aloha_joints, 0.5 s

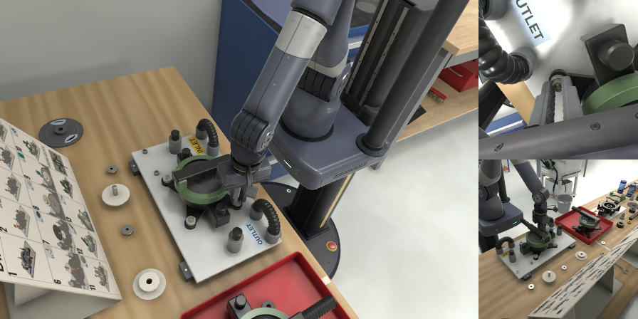R joints -24 32 112 1 37 122, 370 143 33, -1 0 -100, 99 -14 -1, 12. Torso joints 543. Base. Camera 709 546 740, -42 -53 -74, -86 50 13
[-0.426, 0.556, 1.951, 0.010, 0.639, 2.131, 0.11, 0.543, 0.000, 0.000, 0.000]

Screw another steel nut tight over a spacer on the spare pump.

[-0.424, 0.556, 1.952, 0.010, 0.638, 2.400, 0.25, 0.543, 0.000, 0.000, 0.000]
